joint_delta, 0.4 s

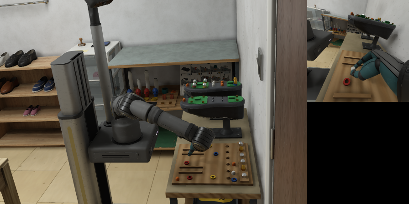R joints -110 -64 -127 64 -8 103 -80, 378 -210 51, -49 25 -83, 38 92 5, 3, tips 13 27 104, 14 48 106, 6 37 55. Torso joints 406. Base. Camera 515 -1448 790, -20 90 -38, 98 17 -11

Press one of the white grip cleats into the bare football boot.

R414413460371510562622497t500506499i501494498m500500500 B500500500
